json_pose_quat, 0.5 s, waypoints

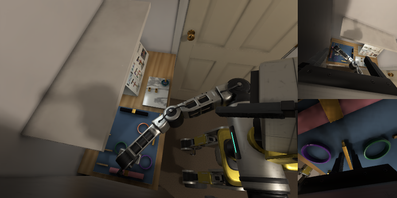R 517 17 23, -6 -25 -97, 97 -24 0, 24. L 317 91 681, 69 -27 -67, -21 -96 16, 110. Base. Camera 413 122 887, 3 -47 -88, -100 -5 -1
{"right": {"position": [0.517, 0.017, 0.023], "rotation": [0.082, 0.781, 0.611, -0.101], "gripper": 0.024}, "left": {"position": [0.317, 0.091, 0.681], "rotation": [0.118, 0.911, -0.067, 0.388], "gripper": 0.110}, "base": [0.000, 0.000, 0.000]}

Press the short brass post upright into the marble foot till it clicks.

{"right": {"position": [0.517, 0.017, 0.048], "rotation": [0.078, 0.781, 0.612, -0.099], "gripper": 0.000}}
